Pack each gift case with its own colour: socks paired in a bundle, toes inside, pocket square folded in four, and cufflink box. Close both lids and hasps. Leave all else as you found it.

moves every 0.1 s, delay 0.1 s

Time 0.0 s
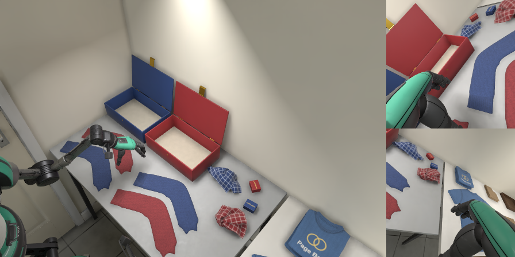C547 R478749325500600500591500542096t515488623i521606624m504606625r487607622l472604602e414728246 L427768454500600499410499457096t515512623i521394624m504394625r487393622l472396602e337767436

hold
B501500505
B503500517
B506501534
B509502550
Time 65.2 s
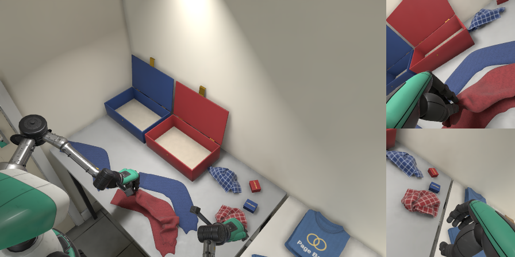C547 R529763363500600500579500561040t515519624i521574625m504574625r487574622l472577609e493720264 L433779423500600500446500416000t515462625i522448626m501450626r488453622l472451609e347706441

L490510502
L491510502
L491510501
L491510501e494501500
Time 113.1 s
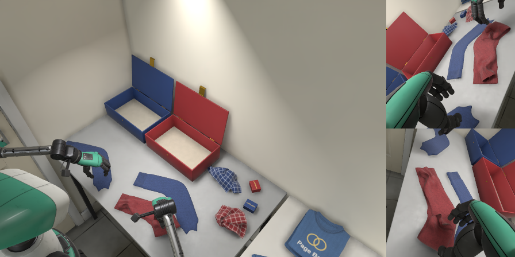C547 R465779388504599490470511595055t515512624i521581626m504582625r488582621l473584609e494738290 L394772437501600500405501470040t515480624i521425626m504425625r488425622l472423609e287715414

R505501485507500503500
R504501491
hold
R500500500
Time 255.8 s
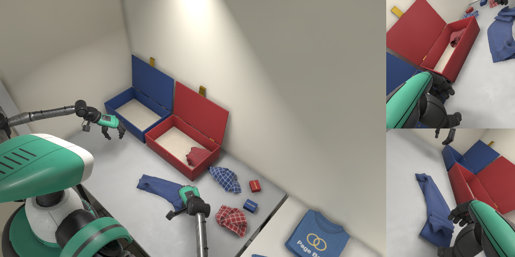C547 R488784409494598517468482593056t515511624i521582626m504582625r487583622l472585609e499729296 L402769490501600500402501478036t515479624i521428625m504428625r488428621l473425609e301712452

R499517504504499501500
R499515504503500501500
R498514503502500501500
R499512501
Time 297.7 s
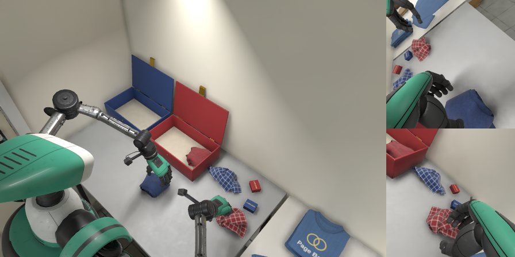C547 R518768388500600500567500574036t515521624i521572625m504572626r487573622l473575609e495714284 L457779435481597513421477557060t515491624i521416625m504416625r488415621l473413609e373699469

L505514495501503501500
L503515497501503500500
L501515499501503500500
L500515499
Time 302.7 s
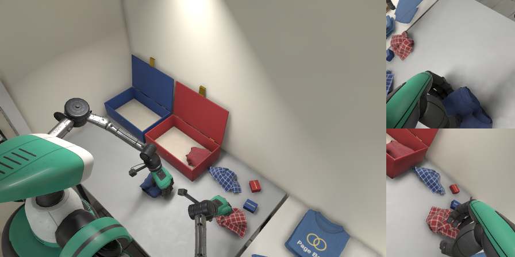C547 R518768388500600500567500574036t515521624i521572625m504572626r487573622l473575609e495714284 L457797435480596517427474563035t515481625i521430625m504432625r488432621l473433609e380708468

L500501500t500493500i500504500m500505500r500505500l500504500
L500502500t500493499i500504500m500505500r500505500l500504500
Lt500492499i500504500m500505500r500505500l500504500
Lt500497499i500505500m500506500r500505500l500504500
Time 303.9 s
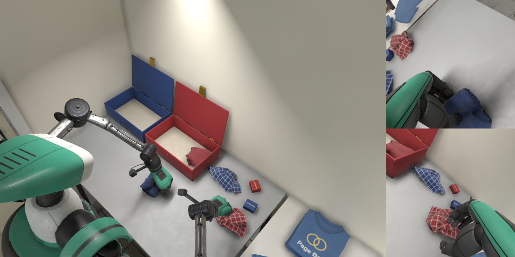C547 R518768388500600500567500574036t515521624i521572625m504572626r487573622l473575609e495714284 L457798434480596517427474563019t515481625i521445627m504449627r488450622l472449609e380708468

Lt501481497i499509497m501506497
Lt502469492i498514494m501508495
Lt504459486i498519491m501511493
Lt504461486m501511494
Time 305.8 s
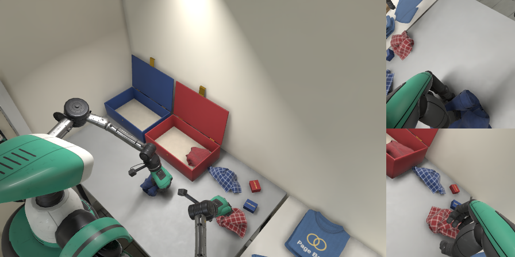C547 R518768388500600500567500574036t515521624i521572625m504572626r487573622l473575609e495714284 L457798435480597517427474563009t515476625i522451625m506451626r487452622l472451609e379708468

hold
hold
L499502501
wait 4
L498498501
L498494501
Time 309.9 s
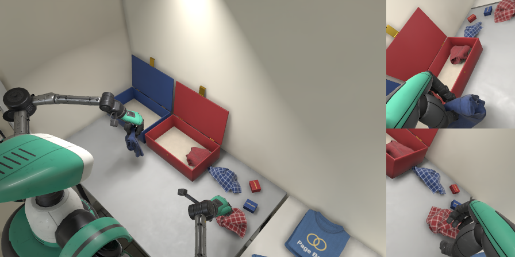C547 R518768388500600500567500574036t515521624i521572625m504572626r487573622l473575609e495714284 L431751479489599496405489471008t510474624i522452625m507450627r487450623l472451609e328694467

L490496524501489499500
L491496524500490499500
L491497523500491499500r502505498e497498498
L492497522501491500500
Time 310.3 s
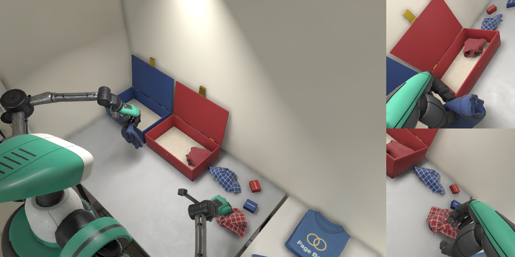C547 R518768388500600500567500574036t515521624i521572625m504572626r487573622l473575609e495714284 L427749489491599495410490457008t510474624i522452625m507450627r487452622l472451609e326695466

L493497521501491500500
L493498520501492500500
L493499519501493500500
L493500517501494500500
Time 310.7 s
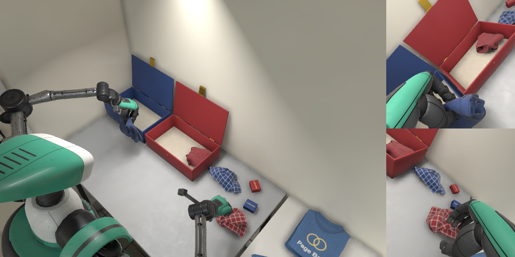C547 R518768388500600500567500574036t515521624i521572625m504572626r487573622l473575609e495714284 L424748498492600495416491447008t509474624i522452625m507450627r488451622l472451609e325695466

L494500514500495500500
L496500512500495500500
L498499507
hold
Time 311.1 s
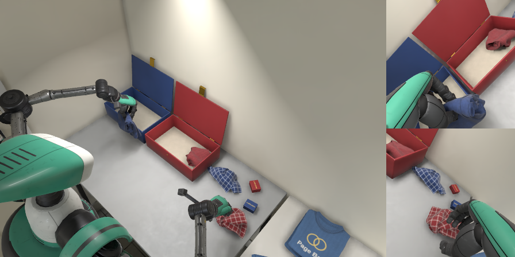C547 R518768388500600500567500574036t515521624i521572625m504572626r487573622l473575609e495714284 L422749504493600494420491440008t509474624i522452625m507450627r488451622l472451609e325695466

L499499500
hold
hold
hold
hold
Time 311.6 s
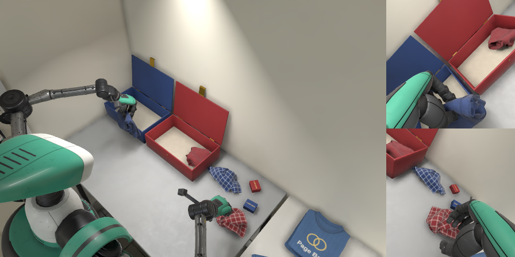C547 R518768388500600500567500574036t515521624i521572625m504572626r487573622l473575609e495714284 L421748505493600495421491440008t509474624i522452625m507450627r488451622l472451609e325695466

hold
hold
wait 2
L501498503500499500500
L501497507500498500500
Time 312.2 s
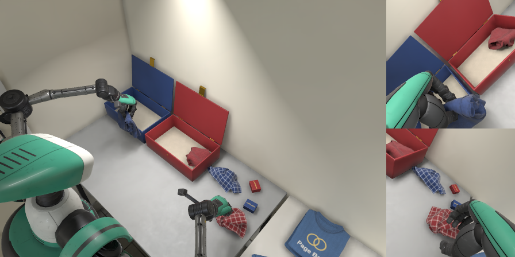C547 R518768388500600500567500574036t515521624i521572625m504572626r487573622l473575609e495714284 L421748504493600495421491440008t509474624i522452625m507450627r488451622l472451609e325695466

L501496511500497500500
L502495513500497500500
L503495514500497500500
L503496515499497501500
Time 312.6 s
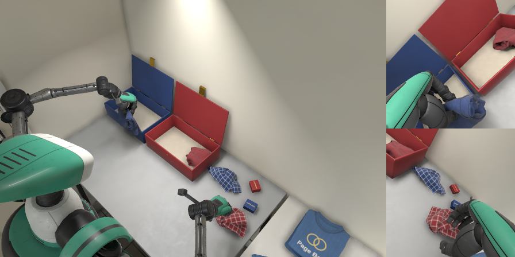C547 R518768388500600500567500574036t515521624i521572625m504572626r487573622l473575609e495714284 L422747508493600494423491437008t509474624i522452625m507450627r488451622l472451609e326695466

L503497517499497501500
L504497517499496501500
L505498517500496501500
L506499517500496501500e515495503
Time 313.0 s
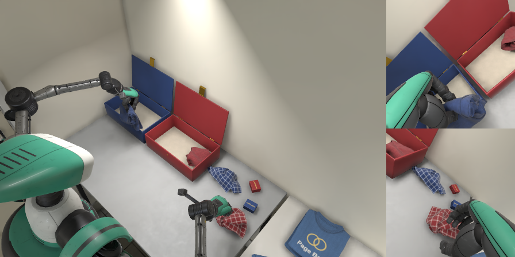C547 R518768388500600500567500574036t515521624i521572625m504572626r487573622l473575609e495714284 L423746515492599493426489434008t509474624i522452625m507450627r488451622l472451609e331693468

L507500517499496501500e517495503
L508501517499496501500e519495503
L511506517499497501500
L512510517499497501500
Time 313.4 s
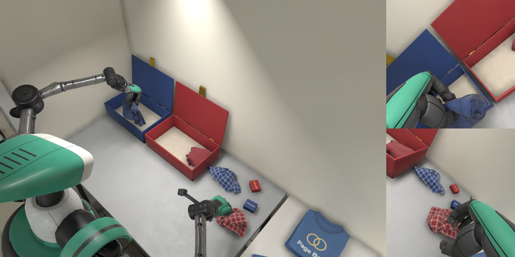C547 R518768388500600500567500574036t515521624i521572625m504572626r487573622l473575609e495714284 L426746522491599491429487430008t509474624i522452625m507450627r488451622l472451609e338692469

L512515516498497502500
L509517513498497502500
L506518508498498502500
L503517504
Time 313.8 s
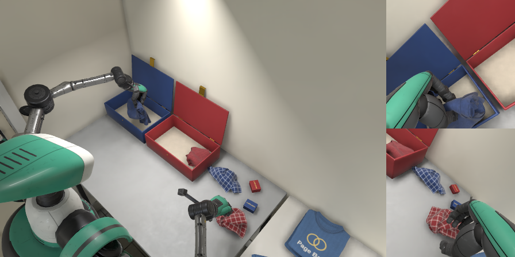C547 R518768388500600500567500574036t515521624i521572625m504572626r487573622l473575609e495714284 L431751528489599488432484428008t509474624i522452625m507450627r488451622l472451609e348693471

L501517501499499501500
L500517500499500501500
L500518500499500501500
L500518501499500501500
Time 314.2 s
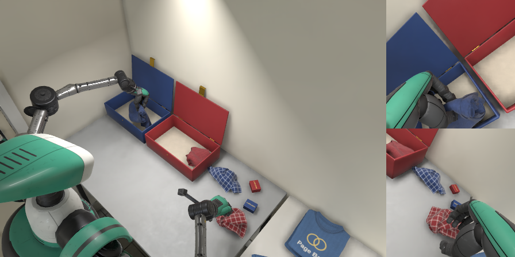C547 R518768388500600500567500574036t515521624i521572625m504572626r487573622l473575609e495714284 L431759529487598486433481428008t509474624i522452625m507450627r488451622l472451609e351696472

L500518500e506502501
L500516500499500501500e505502500
L500514499499500501500
R500500499 L499514500
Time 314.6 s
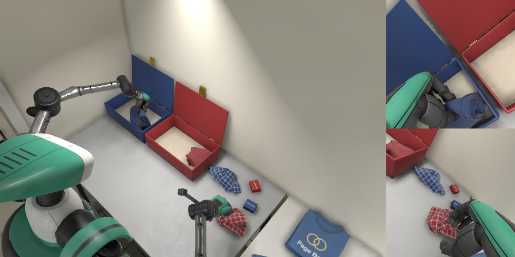C547 R518768388500600500567500574036t515521624i521572625m504572626r487573622l473575609e495714284 L431766529486598485433479428008t509474624i522452625m507450627r488451622l472451609e353698472

L500512500
L500510500500500501500
hold
L500501500
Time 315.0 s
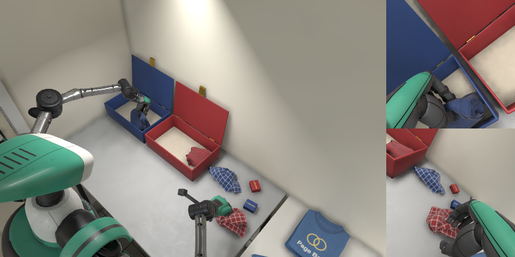C547 R518768388500600500567500574036t515521624i521572625m504572626r487573622l473575609e495714284 L431771529485598484434478428008t509474624i522452625m507450627r488451622l472451609e354700472

hold
hold
hold
hold
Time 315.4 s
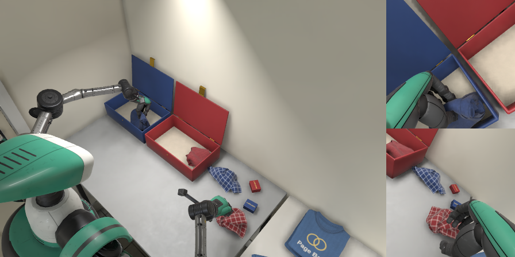C547 R518768388500600500567500574036t515521624i521572625m504572626r487573622l473575609e495714284 L431771529485598484434478428008t509474624i522452625m507450627r488451622l472451609e354700472

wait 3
L500500500
L500502500499499500500
L501503501
L501505501499500501500
L501505501
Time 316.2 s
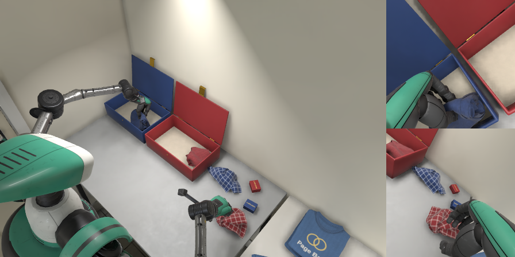C547 R518768388500600500567500574036t515521624i521572625m504572626r487573622l473575609e495714284 L431772529485597483434477428008t509474624i522452625m507450627r488451622l472451609e355701472

L501506501499500501500
L501505502
L502505502
L502505501
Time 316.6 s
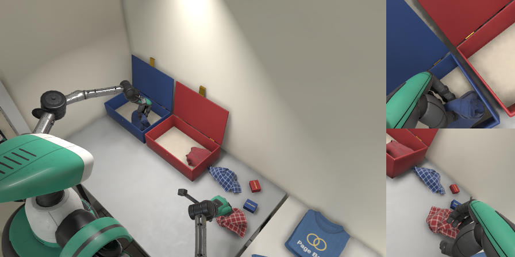C547 R518768388500600500567500574036t515521624i521572625m504572626r487573622l473575609e495714284 L432775530484597482434476429008t509474624i522452625m507450627r488451622l472451609e357702473

L502506501
L501506502
L502505502
L502505502
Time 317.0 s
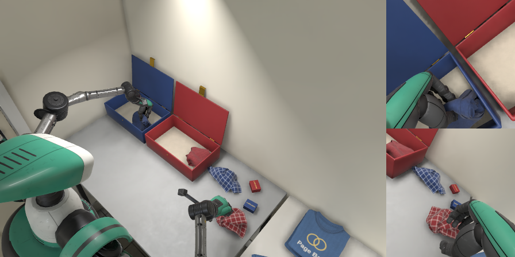C547 R518768388500600500567500574036t515521624i521572625m504572626r487573622l473575609e495714284 L433777531484597482434476429008t509474624i522452625m507450627r488451622l472451609e358704473

L502505502
L502505503
L502504503
L502504503
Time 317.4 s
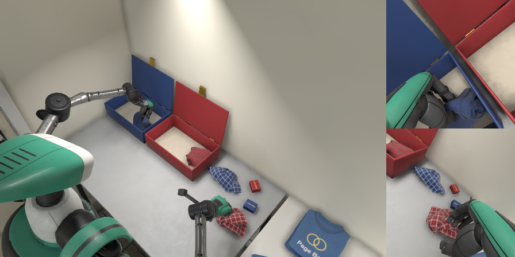C547 R518768388500600500567500574036t515521624i521572625m504572626r487573622l473575609e495714284 L434779532484597482434476429008t509474624i522452625m507450627r488451622l472451609e360705473

L503504502500499500500
L503504503
L503504503
L503504503501500499500
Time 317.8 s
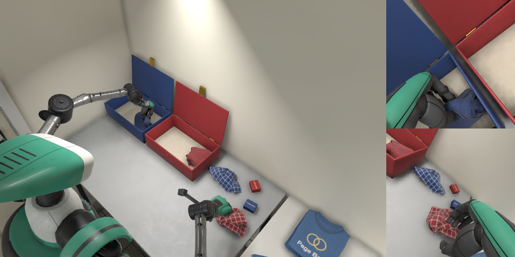C547 R518768388500600500567500574036t515521624i521572625m504572626r487573622l473575609e495714284 L435781533484597482435476428008t509474624i522452625m507450627r488451622l472451609e362707472

L502504502
L502504503501500499500
L503503503501500499500
L503503503
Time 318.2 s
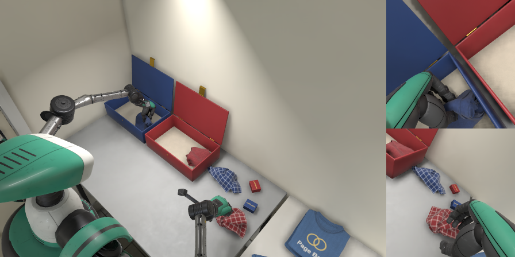C547 R518768388500600500567500574036t515521624i521572625m504572626r487573622l473575609e495714284 L436783534485598483434478428008t509474624i522452625m507450627r488451622l472451609e364708472

L503504503501500499500
L503504503501500499500
L503504503502500499500
L503503503
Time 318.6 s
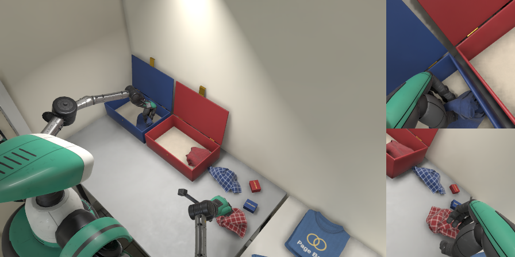C547 R518768388500600500567500574036t515521624i521572625m504572626r487573622l473575609e495714284 L437784535487598485434480428008t509474624i522452625m507450627r488451622l472451609e365710472

L502504503501500499500
L503504503501499499500
L502504503502499499500
L503504503502500499500
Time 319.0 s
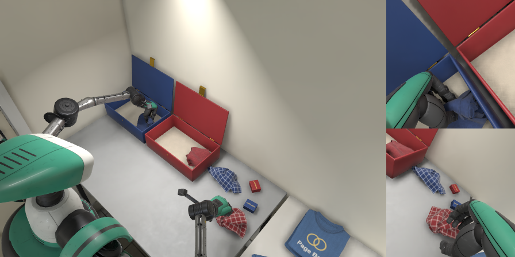C547 R518768388500600500567500574036t515521624i521572625m504572626r487573622l473575609e495714284 L438786537488598487434482427008t509474624i522452625m507450627r488451622l472451609e366711472

L502504503502500498500
L503504502
L502504503502500498500
L503504502502500498500
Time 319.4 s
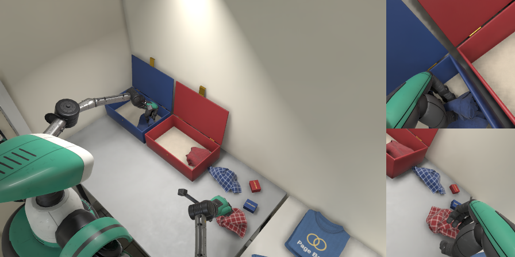C547 R518768388500600500567500574036t515521624i521572625m504572626r487573622l473575609e495714284 L439788538490599489433485427008t509474624i522452625m507450627r488451622l472451609e367712472

L502504503502500498500
L502504503502500498500
L502504503503500498500
L502504503503499498500
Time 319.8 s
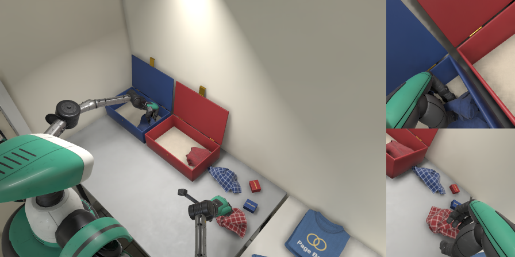C547 R518768388500600500567500574036t515521624i521572625m504572626r487573622l473575609e495714284 L441790539493599492433489427008t509474624i522452625m507450627r488451623l472451609e367714472

L502504502502499498500
L503504502502500497500e501500500
L502504502502500498500
L502503502502500498500
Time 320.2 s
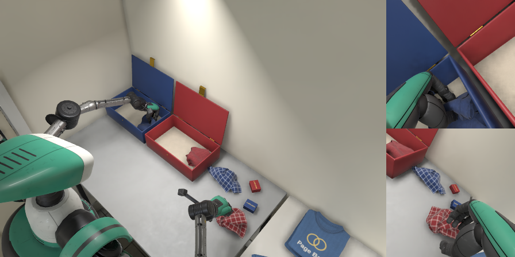C547 R518768388500600500567500574036t515521624i521572625m504572626r487573622l473575609e495714284 L442791540496600495432494426008t509474624i522452625m507450627r488451623l472451609e367715472

hold
L500501501501500499500
L500500500
hold
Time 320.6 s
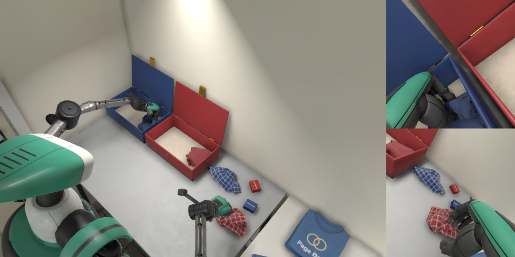C547 R518768388500600500567500574036t515521624i521572625m504572626r487573622l473575609e495714284 L442792541498600497432496426008t509474624i522452625m507450627r488451623l472451609e367715472

hold
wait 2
Lt509465488i497516493m498511494r500503498l499498501
Lt508479494i499501498m498499497r499493500l498492501
L499499500t507498499i500484501m498482499r500483501l498481501
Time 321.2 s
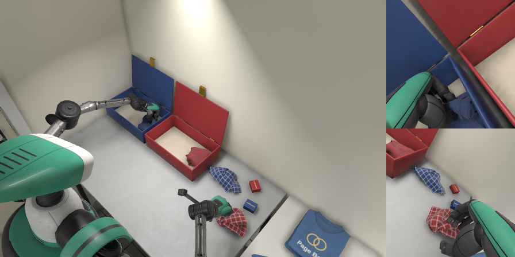C547 R518768388500600500567500574036t515521624i521572625m504572626r487573622l473575609e495714284 L442792541498600497432496426008t508474624i522452625m504449627r487450623l472450610e367715472

Lt506508501i500476500m501477499r500478499l501475500
Lt505511501i499479499m500482499r501481498l502482499
Lt503510500i498485498r501490498
Lt501503500i499496500m500498500l501497499
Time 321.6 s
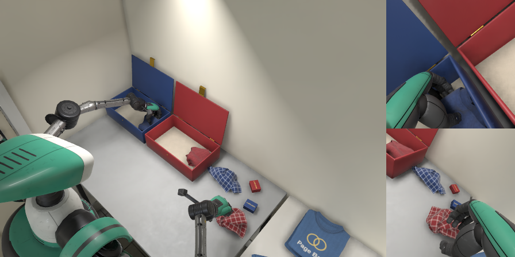C547 R518768388500600500567500574036t515521624i521572625m504572626r487573622l473575609e495714284 L442792541498600497432496426039t515480625i521426625m504426626r487426622l472425610e367714472

Lt500499500l500498500
L500500499i501502501m500501500
Lt499499500
L499499499i500501500
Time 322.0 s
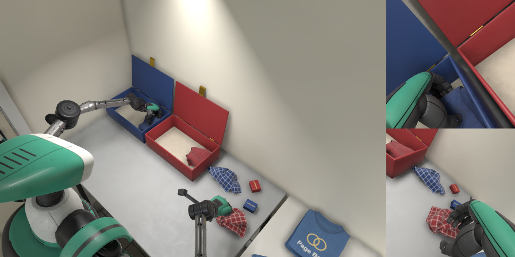C547 R518768388500600500567500574036t515521624i521572625m504572626r487573622l473575609e495714284 L442792541498600497432496426041t516481624i521425626m504425626r488425621l472423609e367714472

hold
hold
L499499499
hold
hold
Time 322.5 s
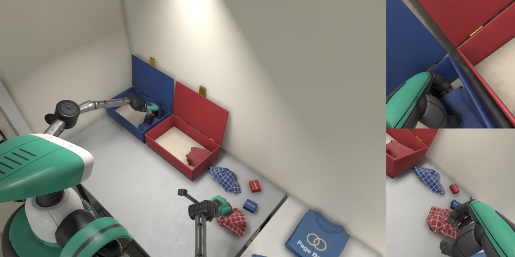C547 R518768388500600500567500574036t515521624i521572625m504572626r487573622l473575609e495714284 L442792540498600497433496426040t515481624i521425626m504425626r488425621l472423609e366714472

hold
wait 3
L500494500
L499489500
L499484500501500500500
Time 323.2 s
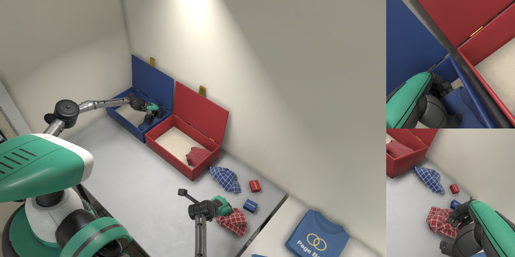C547 R518768388500600500567500574036t515521624i521572625m504572626r487573622l473575609e495714284 L442790540498600497432496426040t515481624i521425626m504425626r488425621l472423609e366714472

L498484500
L499481500501500499500
L499480500
L499479499501500499500
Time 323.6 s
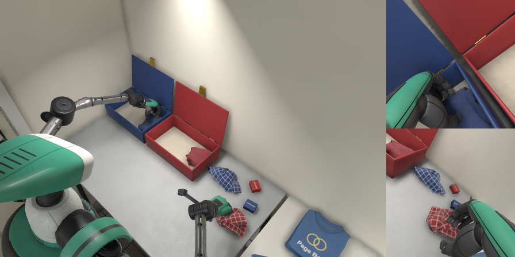C547 R518768388500600500567500574036t515521624i521572625m504572626r487573622l473575609e495714284 L441784540499600498432498426040t515481624i521425626m504425626r488425621l472423609e363710472

L499478499
L498478499e493486499
L498478498501500500500
L498479498
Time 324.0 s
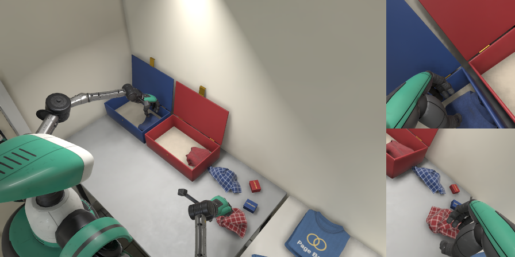C547 R518768388500600500567500574036t515521624i521572625m504572626r487573622l473575609e495714284 L441775540499600499432499426040t515481624i521425626m504425626r488425621l472423609e360705473

L498479497
L497481497500501499500
L496483495
L496485490500502500500
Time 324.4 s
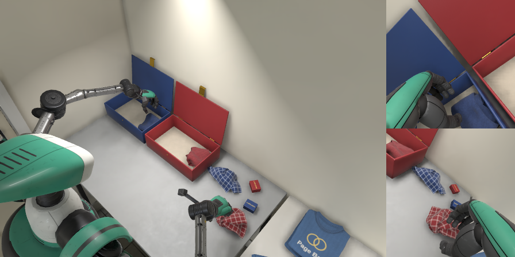C547 R519768388500600500567500574036t515521624i521572625m504572626r487573622l473575609e495714284 L440767539500600500432500427040t515481624i521425626m504425626r488425621l472423609e357701472

L496485485500503500500
L495485478500504500500
L494485474500505500500e479487497
L494487469500507501500
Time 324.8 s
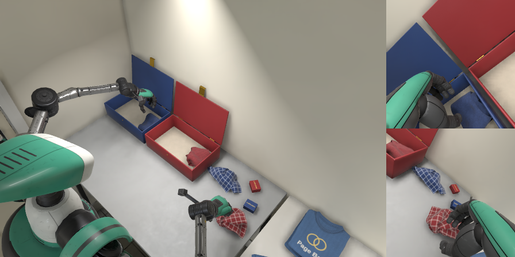C547 R519768388500600500567500574036t515521624i521572625m504572626r487573622l473575609e495714284 L438761532500600500429500430040t515481624i521425626m504425626r488425621l472423609e350698472

L495488467500508500500
L496492465499508500500
L497492467499508500500
L498495468499508501500
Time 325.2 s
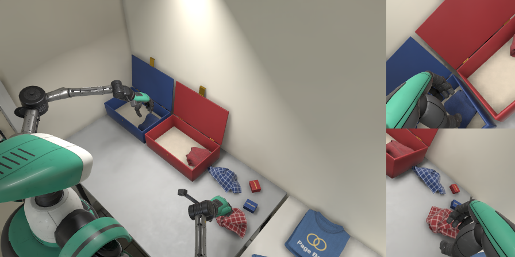C547 R518768388500600500567500574036t515521624i521572625m504572626r487573622l473575609e495713284 L436757519500600501422500437040t515481624i521425626m504425626r488425621l472423609e341694470

R500499500 L499497470500508500500
L500499471500507500500
L501500472499507500500
L501500473499507500500e495498498
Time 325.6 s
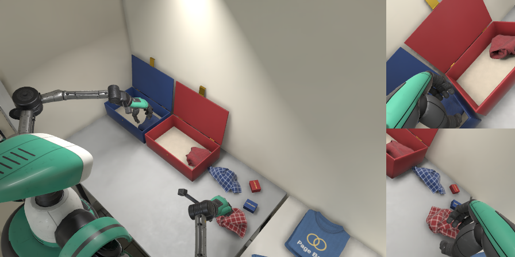C547 R518768388500600500567500574036t515521624i521572625m504572626r487573622l473575609e495713284 L436756507500600501416501446040t515481624i521425626m504425626r488425621l472423609e335695469

L502501473499507500500e496497498
L502501474500507500500
L503501474500507500500
L504501475500508500500
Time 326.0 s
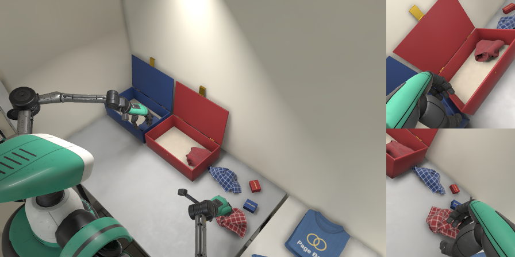C547 R519768388500600500567500574036t515521624i521572625m504572626r487573622l473575609e495714284 L437757496500600500411500454040t515481624i521425626m504425626r488425621l472423609e333694469

L504502475499508501500
L505503476499507500500
L505503477500506500500
L505504478500506500500
